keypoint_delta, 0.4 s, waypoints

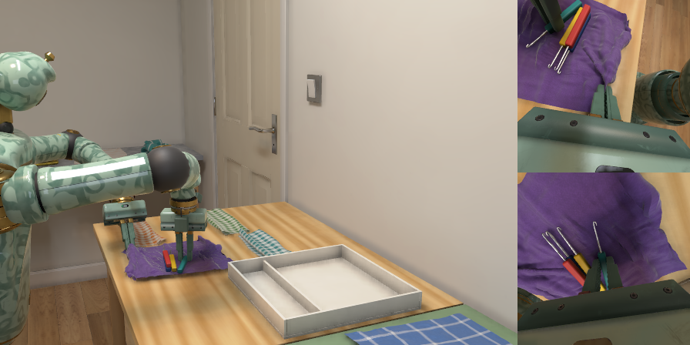R -192 503 1322, -1 100 0, 100 1 -4, 12. L -346 497 1382, 24 79 -56, -92 -1 -40, 2. Base. Camera 521, 0 21 98, 100 1 0

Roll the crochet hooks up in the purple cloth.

R500488500505499500496499501 L500500500496500498504500502 B500500500
